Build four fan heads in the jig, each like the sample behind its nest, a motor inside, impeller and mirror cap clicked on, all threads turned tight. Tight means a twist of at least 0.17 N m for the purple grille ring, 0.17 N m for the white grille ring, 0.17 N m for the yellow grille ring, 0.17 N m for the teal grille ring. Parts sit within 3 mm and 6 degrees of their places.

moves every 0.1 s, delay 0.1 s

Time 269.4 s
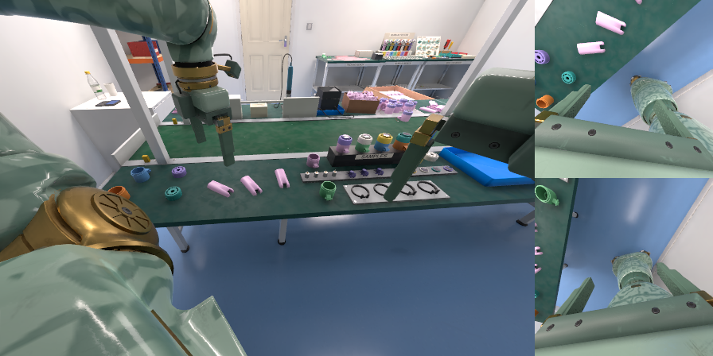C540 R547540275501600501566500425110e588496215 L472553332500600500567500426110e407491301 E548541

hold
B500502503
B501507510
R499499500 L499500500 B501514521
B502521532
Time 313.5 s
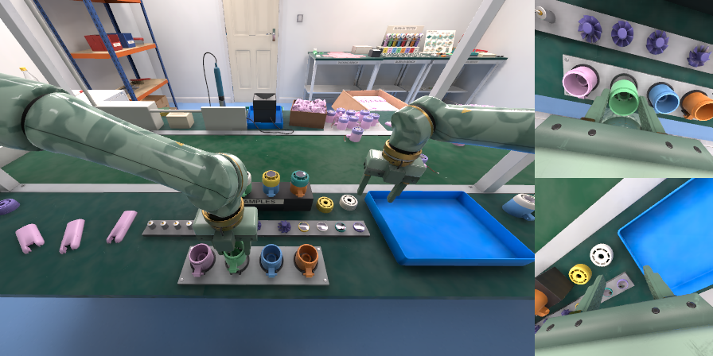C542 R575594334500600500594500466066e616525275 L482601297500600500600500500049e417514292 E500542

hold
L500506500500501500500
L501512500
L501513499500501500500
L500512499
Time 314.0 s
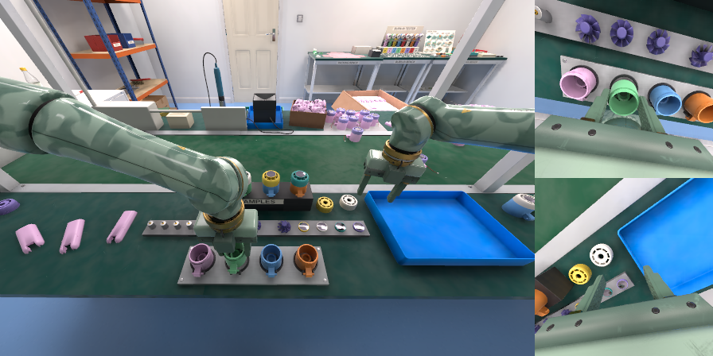C542 R575594334500600500594500466066e616525275 L482604297500600499600500499049e418517294 E500542

L499511499
L500509500
L500505500
L500503500
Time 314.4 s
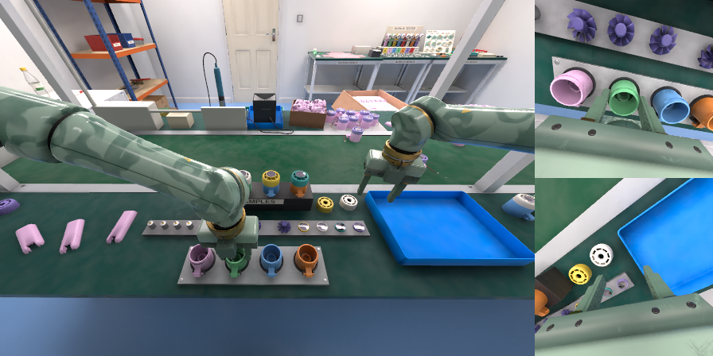C542 R575594334500600500594500466066e616525276 L482608298500600499600500498049e418519295 E500542

hold
hold
L500501499
L500499500500500500513
hold
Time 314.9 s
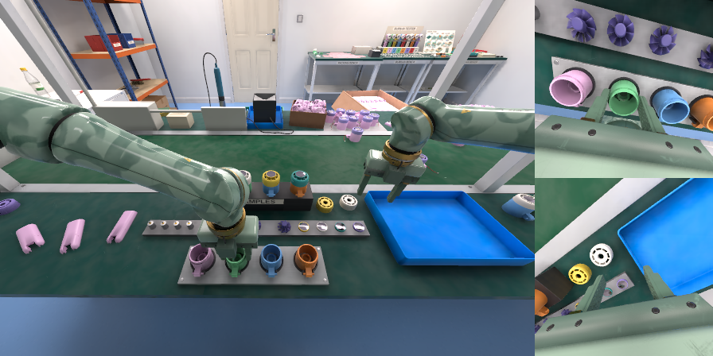C542 R575594334500600500594500466066e616525275 L482608297500600499600500498051e418519294 E500542

hold
hold
L500498499
L500490499
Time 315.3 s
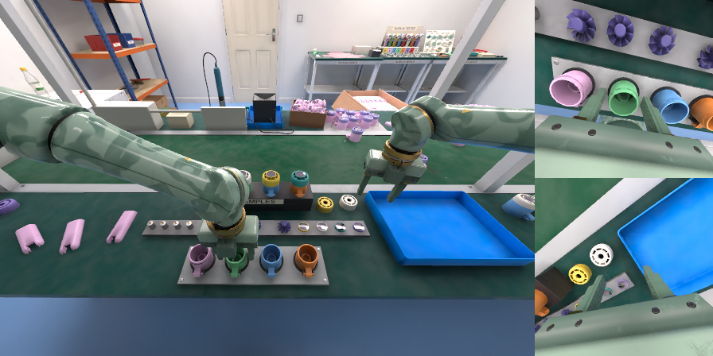C542 R575594334500600500594500466066e616525275 L482607297500600499600500498062e418519294 E500542

L499479499
L498467500
L493461502
L479468508
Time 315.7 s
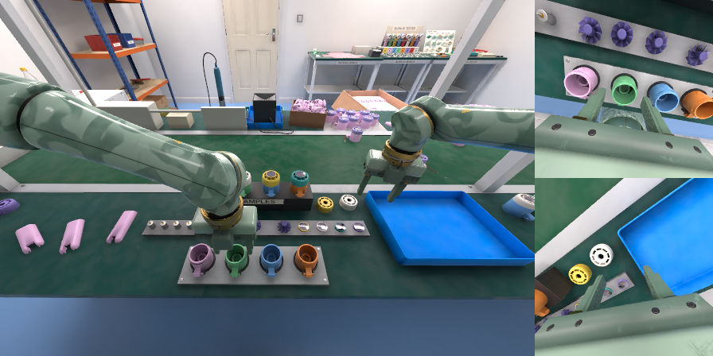C542 R575594334500600500594500466066e616525275 L481596298500600500600500498062e415511290 E500542

L464481513500500500462
L453496516
L449503518
L449507518
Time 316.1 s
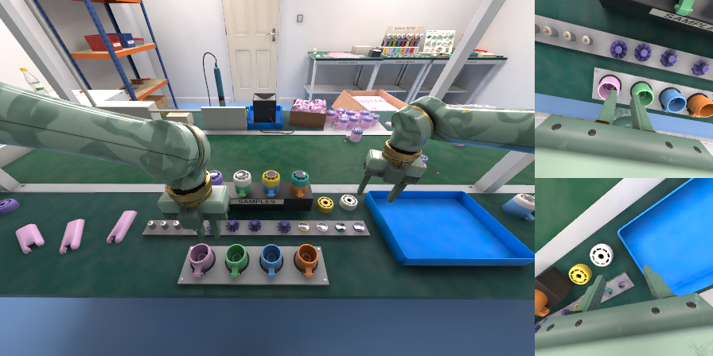C542 R575594334500600500594500466066e616525275 L464592304501600500600499498024e398513282 E500542

L450508518
L449508519501499501500
L449507519
L449507519
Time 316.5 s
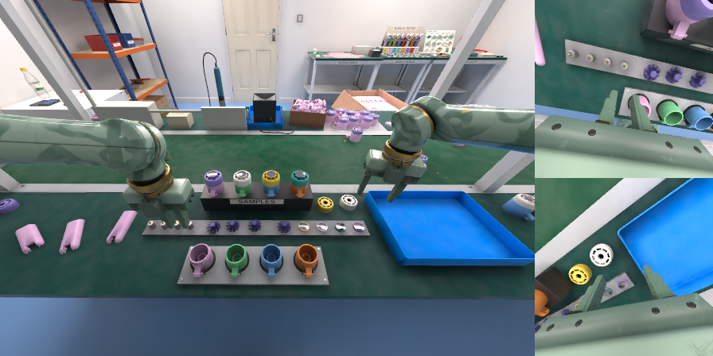C542 R575594334500600500594500466066e616525275 L443595312501600500600499499024e384520273 E500542

L449508518
L452508518
L457508516
L470510511
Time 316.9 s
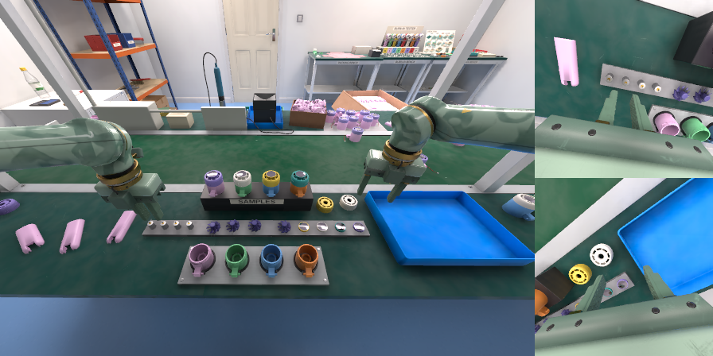C542 R575594334500600500594500466066e616525275 L421598320501600500600499499024e377526266 E500542

L484513505
L495510502
hold
hold
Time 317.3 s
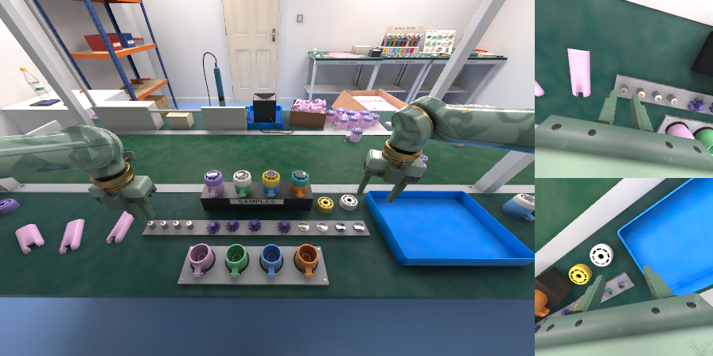C542 R575594334500600500594500466066e616525275 L419602321500600500600500499024e376528265 E500542

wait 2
L500505499
L500510499
L500513499
L500511499
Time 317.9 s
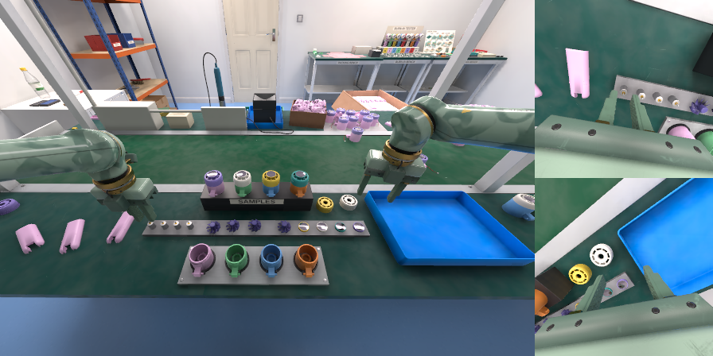C542 R575594334500600500594500466066e616525275 L419605321500600500600500499024e376530266 E500542

L500506499
hold
hold
L500500499500499500476
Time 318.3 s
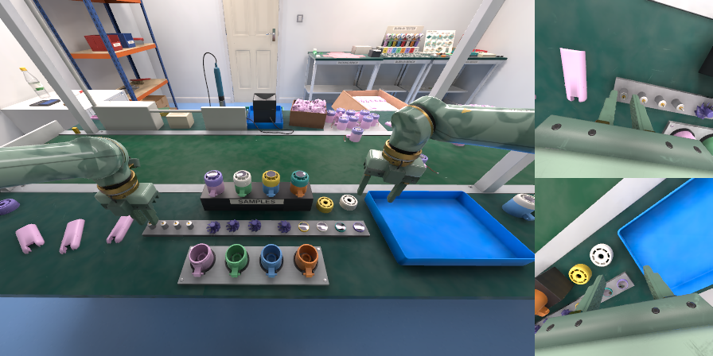C542 R575594334500600500594500466066e616525275 L419607321500600500600500499024e376530266 E500542

hold
hold
hold
L500498500
L500490500
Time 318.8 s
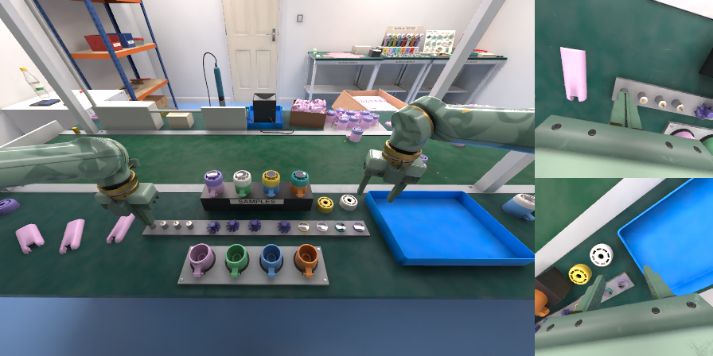C542 R575594334500600500594500466066e616525275 L419607321500600500600500500001e376530266 E500542

L501480499
L506468496
L513463492
L526470485
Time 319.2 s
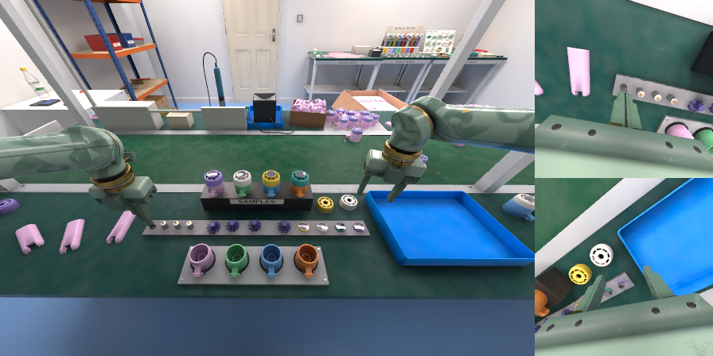C542 R575594334500600500594500466066e616525275 L420598320500600500600500500001e376526264 E500542

L538483479e510483507
L545492475e514482512
L548495473
L548497472
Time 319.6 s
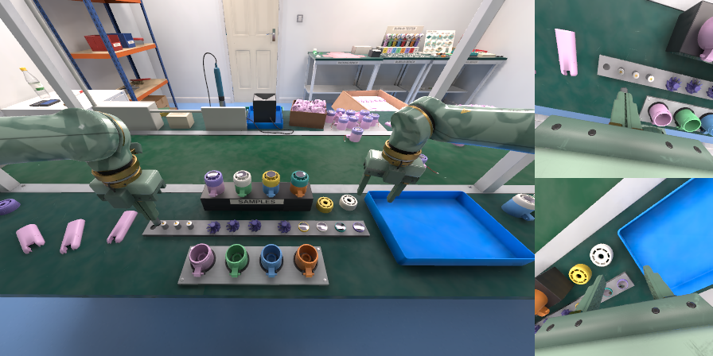C542 R575594334500600500594500466066e616525276 L436591311500600501600500500001e381519269 E500542

L547497473
L545497474
L542499477
L529505484499500499500
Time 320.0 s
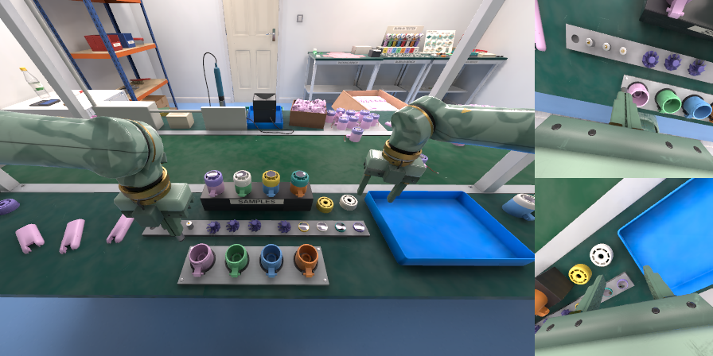C542 R575594334500600500594500466066e616525275 L455590301499600501600501500001e392512277 E500542

L516511491
L506509496
hold
hold
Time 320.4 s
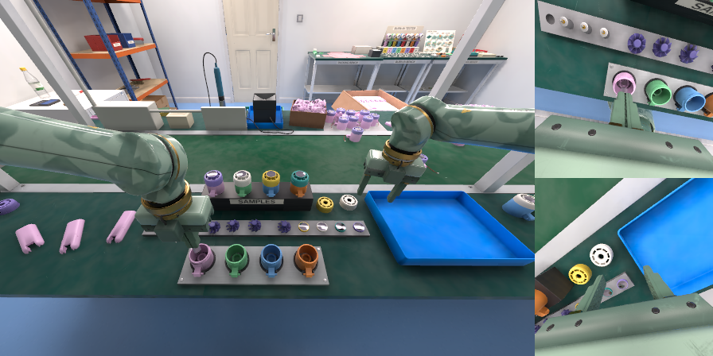C542 R575594334500600500594500466066e616525275 L461593297500600500600500500001e395513280 E500542

L500499500
hold
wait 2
L500507500
L500516501
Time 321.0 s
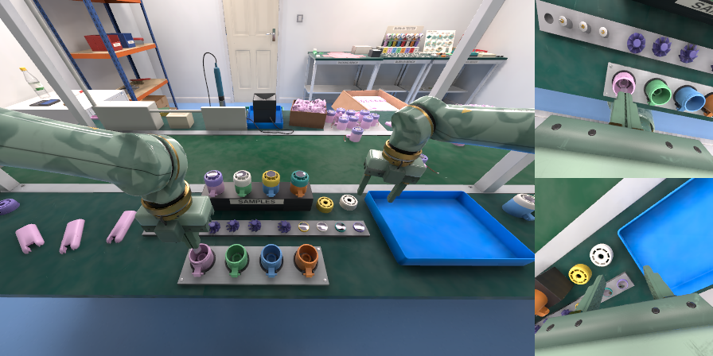C542 R575594334500600500594500466066e616525275 L461593298500600500600500500001e395514280 E500542

L500520500
L500520500
L500516499
L500513499
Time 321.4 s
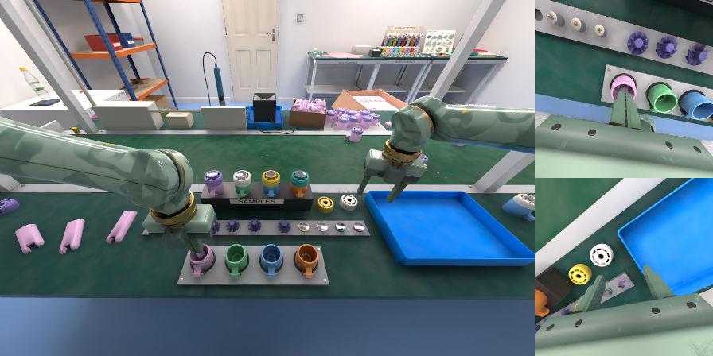C542 R575594334500600500594500466066e616525275 L461601298500600500600500500001e396519283 E500542

L500511499
L500511499
L499514500
L499515500
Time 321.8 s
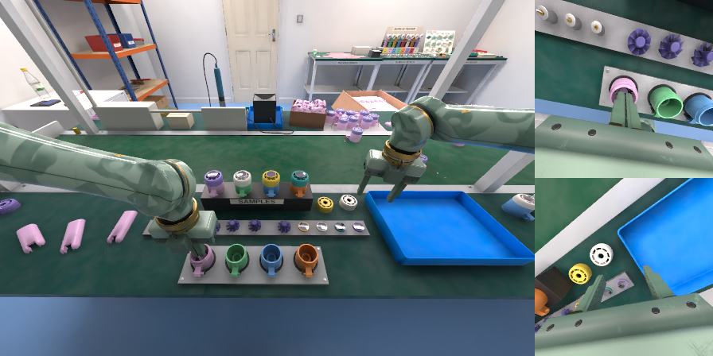C542 R575594334500600500594500466066e616525276 L461605298500600500600500500001e396521285 E500542

L499511500
hold
hold
L499504500
L499500500
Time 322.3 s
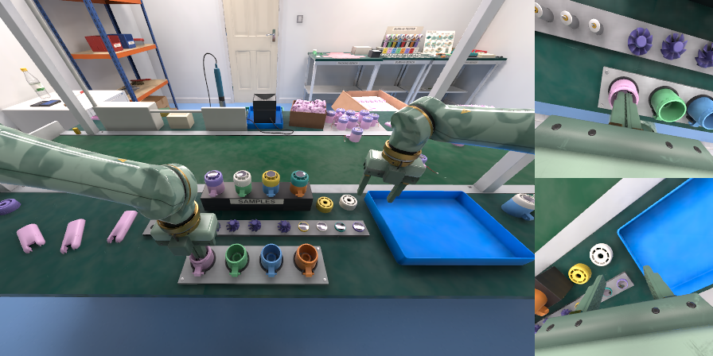C542 R575594334500600500594500466066e616525276 L461606298500600500600500500001e396521285 E500542

L499499500
L500499500500500500510
L500499500500500500509
hold
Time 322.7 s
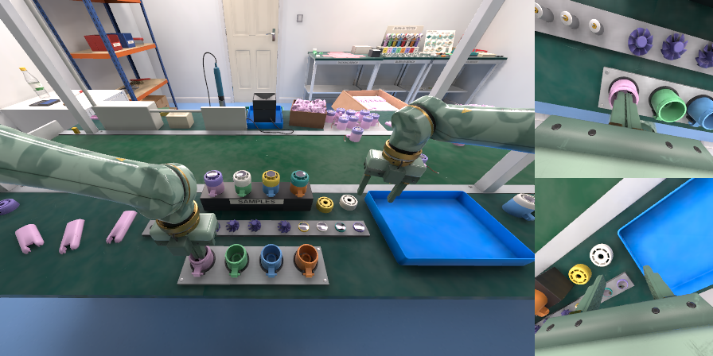C542 R575593334500600500594500466066e616525275 L461606298500600500600500500010e396521284 E500542

hold
L500498499
L500489499
L499478500
L494466503
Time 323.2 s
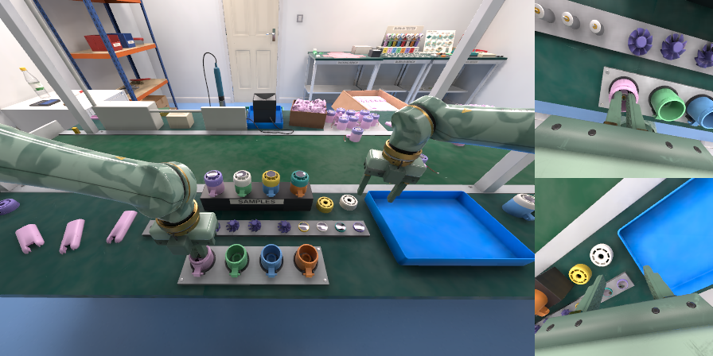C542 R575594334500600500594500466066e616525275 L461603298500600500600500500010e396518283 E500542

L486462509
L473476519
L461496527500500500514
L453509532
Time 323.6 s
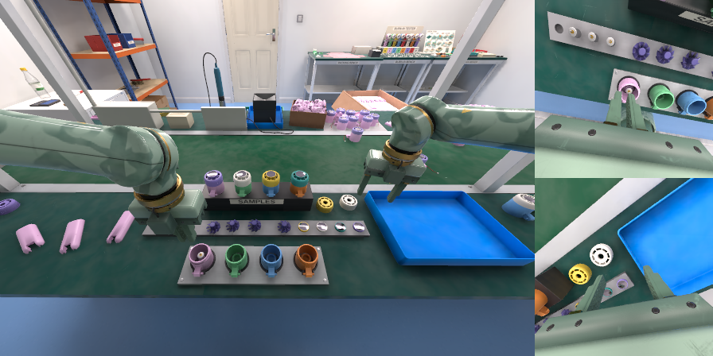C542 R575594334500600500594500466066e616525275 L453592304501600500600499500011e388516275 E500542

L452512532
L454512531
L458512528
L471515520
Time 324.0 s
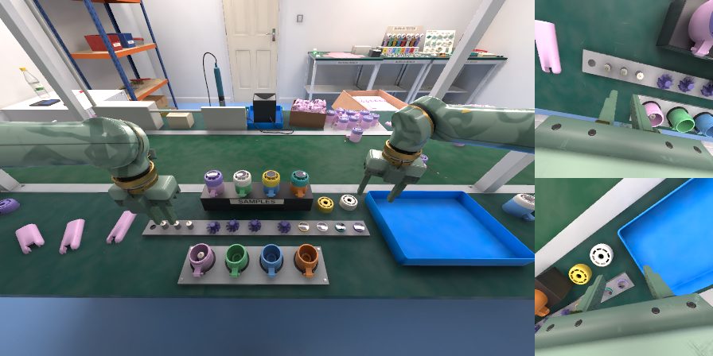C542 R575594334500600500594500466066e616525275 L434596316501600499600499500024e380524270 E500542

L484516511
L494511504
hold
hold
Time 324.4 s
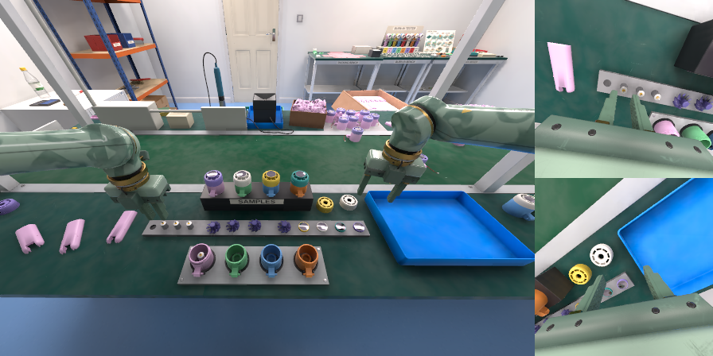C542 R575594334500600500594500466066e616525275 L428601321500600499600500500024e380527270 E500542

hold
hold
L500505499
L500511499
L500514499
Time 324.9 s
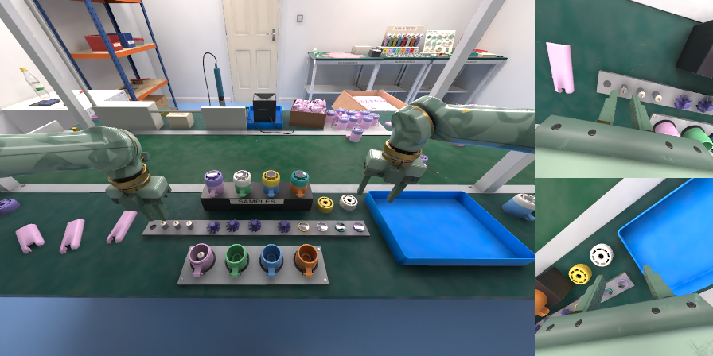C542 R575594334500600500594500466066e616525275 L428604321500600500600500500024e380528270 E500542

L501512499
L500507499
hold
hold
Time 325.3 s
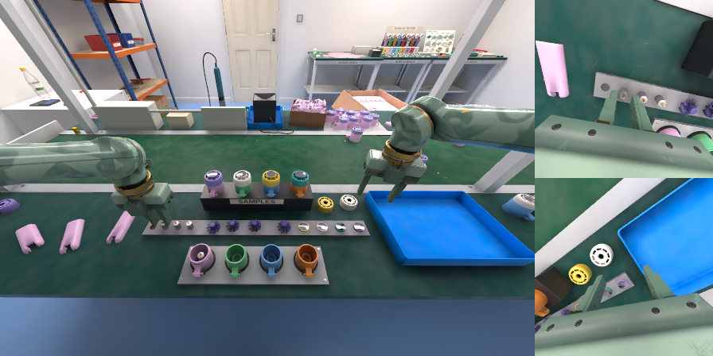C542 R575594334500600500594500466066e616525275 L428607320500600500600500500024e380529271 E500542

L500499500500500500476
hold
hold
hold
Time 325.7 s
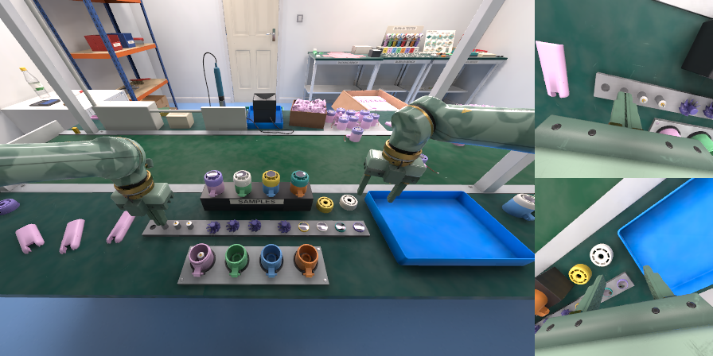C542 R575594334500600500594500466066e616525275 L428607321500600500600500500001e380529271 E500542

L500498499
L500490499
L501481499
L508471496
L517466493
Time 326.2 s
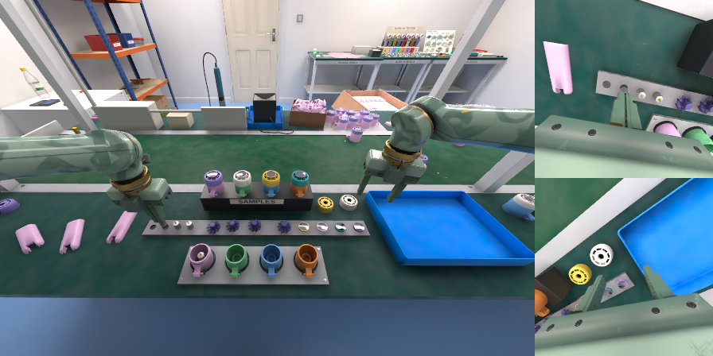C542 R575594334500600500594500466066e616525275 L429600320500600500600500500001e380526270 E500542

L531473487e511478507
L541485482
L547493479
L549495478
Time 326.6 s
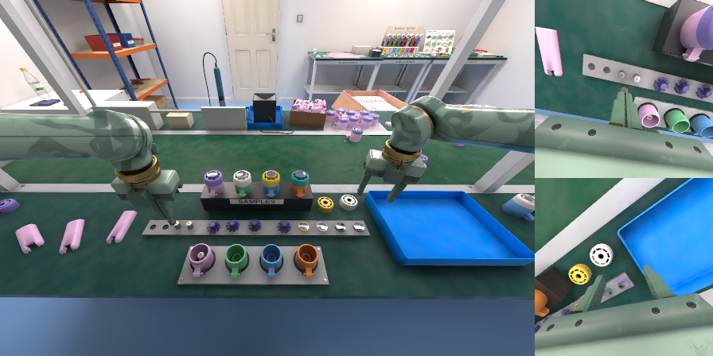C542 R575594334500600500594500466066e616525275 L444592314500600500600500500001e386518274 E500542

L549496478
L549496478
L548496478
L548496478
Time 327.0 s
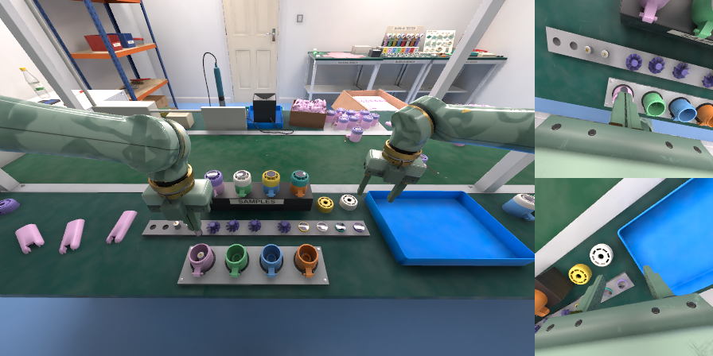C542 R575593334500600500594500466066e616525275 L465591305500600500600500500001e400512283 E500542

L546497480
L541498483
L528504488
L515509493
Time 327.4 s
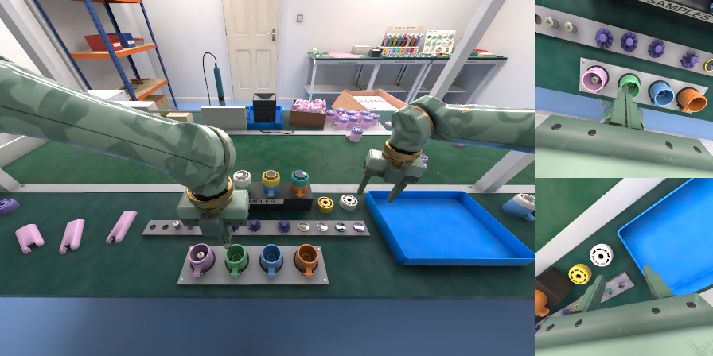C542 R575594334500600500594500466066e616525275 L481591298500600500600500500001e414509289 E500542

L505508497
L501504499
hold
hold
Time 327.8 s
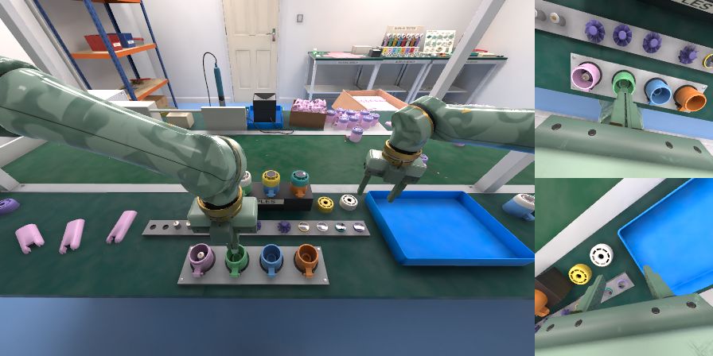C542 R575593334500600500594500466066e616525275 L482593297500600500600500500001e416510290 E500542

L500499500
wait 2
L500507499
L500515499
L500520499
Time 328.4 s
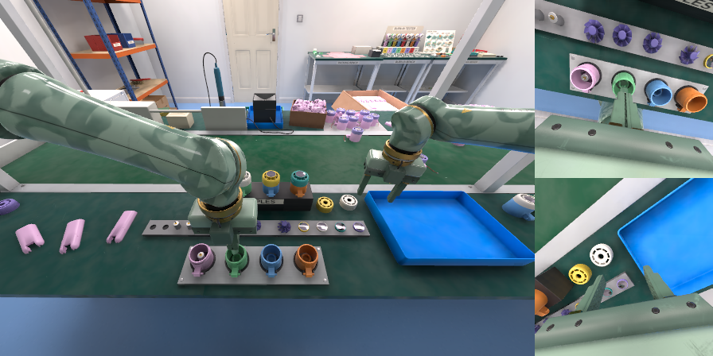C542 R575593334500600500594500466066e616525275 L482596297500600500600500500001e416512291 E500542

L500519500
L499515500
L500512499
L500511499
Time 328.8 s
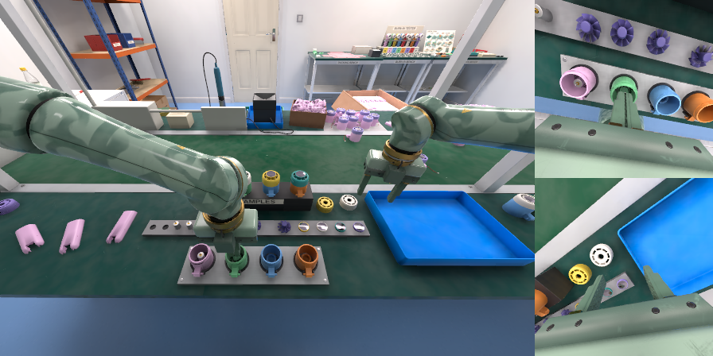C542 R575593334500600500594500466066e616525275 L482603297500600500600500500001e417516293 E500542

L500512499
L499514499
L499517500
hold
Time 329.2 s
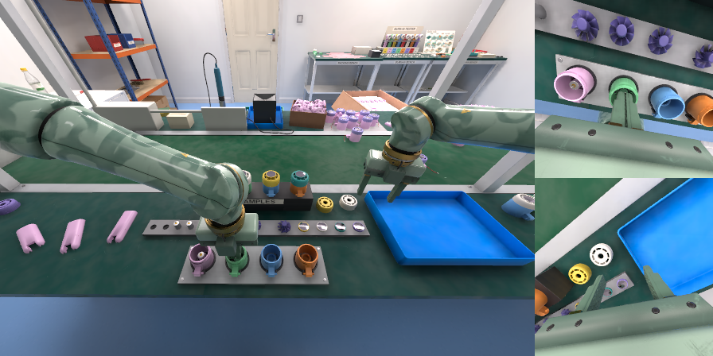C542 R575594334500600500594500466066e616525276 L482606298501600500600499500001e418518294 E500542

L499510499
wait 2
L500504499
L500500499
L500499499
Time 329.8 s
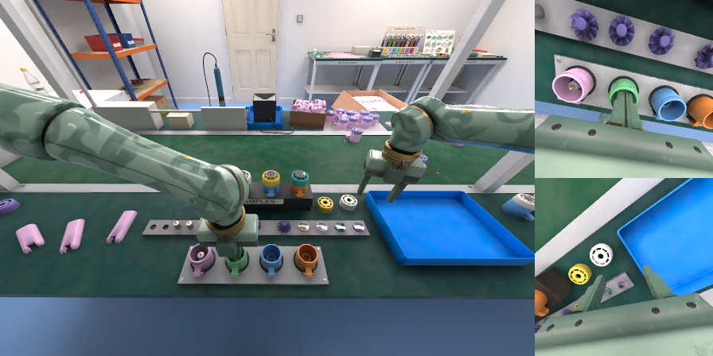C542 R575594333500600500594500466066e616525275 L482606297500600500600500500001e418517294 E500542

L500499499500501500510
L500499499500501500509
hold
hold
L499498500
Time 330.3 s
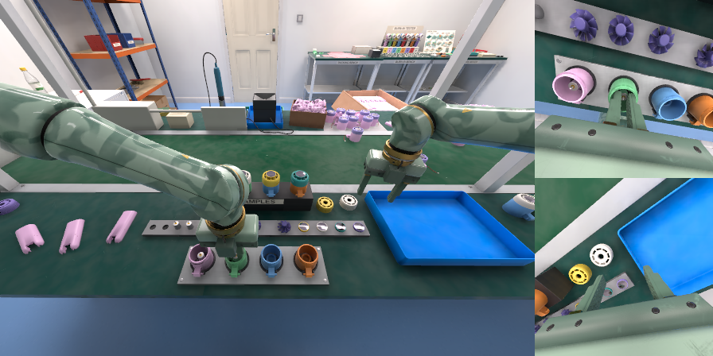C542 R575593334500600500594500466066e616525275 L482606297500600500600500499011e418518294 E500542

L499489500
L499478500
L495466502
L487462506
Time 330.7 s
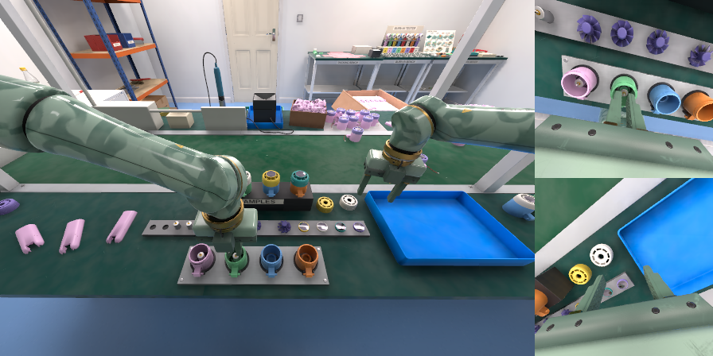C542 R575593334500600500594500466066e616525275 L481598298500600500600500499010e416512291 E500542

L472474514
L458492521500500500514
L450505525
L449509526
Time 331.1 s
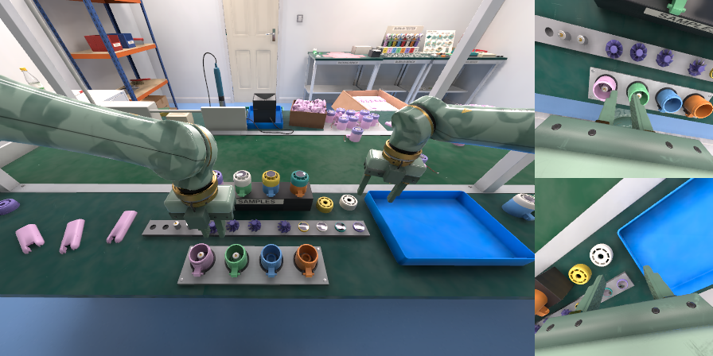C542 R575594334500600500594500466066e616525275 L466592305501600500600499499024e401513284 E500542

L450510525
L450510525
L451509525
L455510522
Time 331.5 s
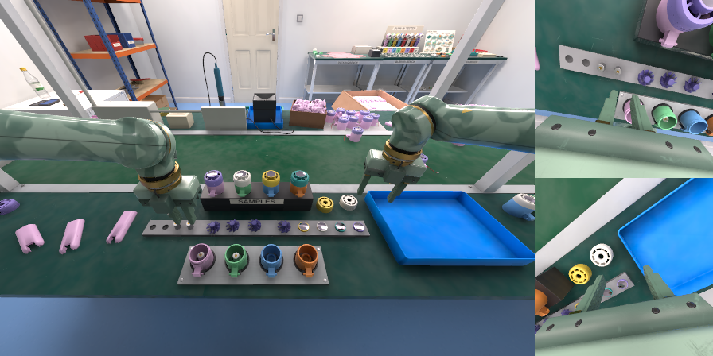C542 R575593334500600500594500466066e616525275 L446596316501600500600499499024e388520277 E500542

L469513515
L484515508
L495510503
hold
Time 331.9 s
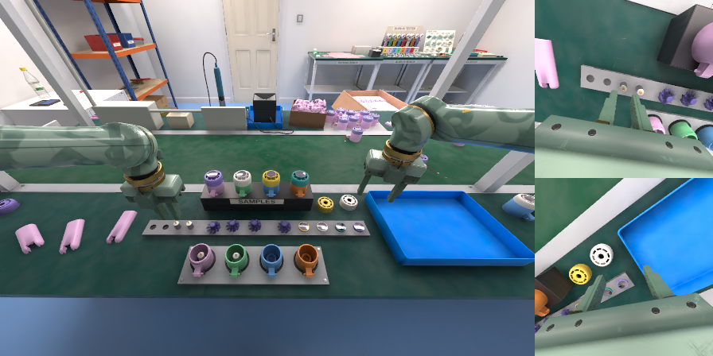C542 R575593333500600500594500466066e616525275 L437601320500600500600500499024e384525275 E500542

hold
L500499500
hold
hold
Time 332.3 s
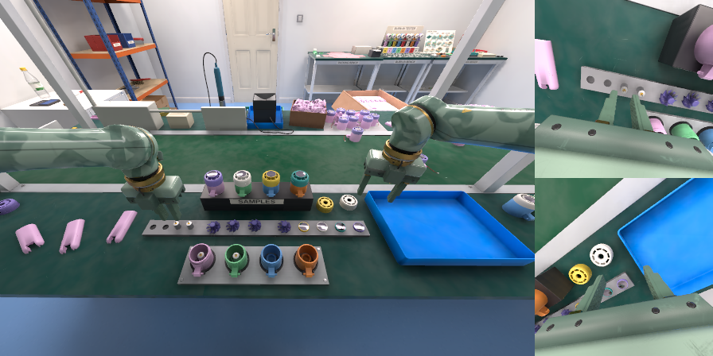C542 R575593334500600500594500466066e616525275 L437601321500600500600500499024e384525275 E500542

hold
L500506500
L500512500
L500514500
L500512499
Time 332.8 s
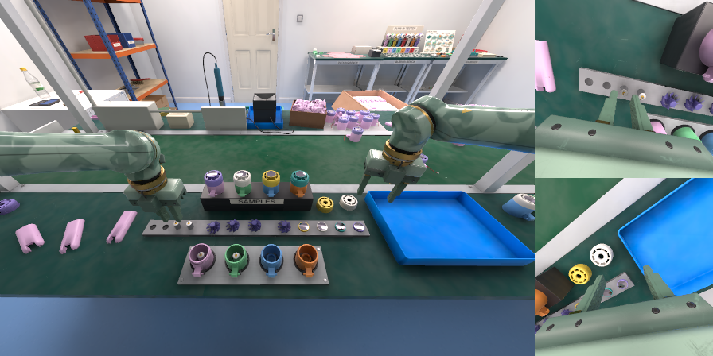C542 R575594334500600500594500466066e616525275 L437605321500600500600500499024e385527276 E500542

L500507499
hold
hold
L500499500500500500476
